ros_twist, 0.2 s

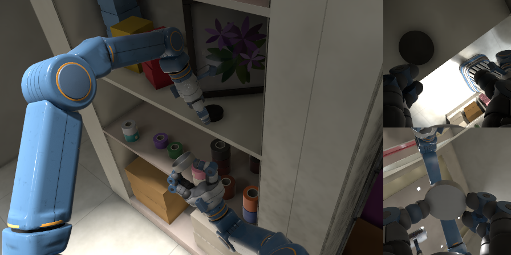R 409 258 42, -9 61 79, -54 64 -55, 44, tips 0 -34 108, 15 33 110, -15 32 110. L 565 372 81, 21 -23 -95, -45 -88 11, 75, tips 0 50 116, 15 -48 117, -15 -48 117. Camera 107 -182 647, 45 60 -66, 73 -67 -10

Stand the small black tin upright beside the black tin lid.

right_twist: {linear: {x: 0.000, y: 0.000, z: 0.000}, angular: {x: 0.00, y: 0.00, z: 0.00}}
right_gripper: {position: 0.029}
right_thumb: {thumb_x: 0.000, thumb_y: 0.000, thumb_z: 0.000}
right_index: {index_x: 0.000, index_y: 0.000, index_z: 0.000}
right_middle: {middle_x: 0.000, middle_y: 0.000, middle_z: 0.000}
left_twist: {linear: {x: -0.178, y: -0.059, z: 0.043}, angular: {x: -0.55, y: -0.32, z: -0.30}}
left_gripper: {position: 0.076}
left_thumb: {thumb_x: 0.000, thumb_y: 0.000, thumb_z: 0.000}
left_index: {index_x: 0.000, index_y: 0.000, index_z: 0.000}
left_middle: {middle_x: 0.000, middle_y: 0.000, middle_z: 0.000}
